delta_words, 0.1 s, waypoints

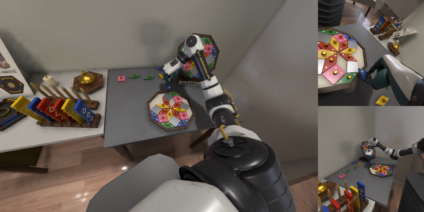R 94 439 480, -3 100 -1, -92 -3 -38, 2, tips 15 33 124, 17 55 126, 6 45 63, -10 43 56, -22 42 51. Base. Camera 1300, 7 82 57, 100 -8 0

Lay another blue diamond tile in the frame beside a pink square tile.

R right 36 near 29 ccw 10 close 2t501510497i501490497m500500501r500500500l500500500 B500501500
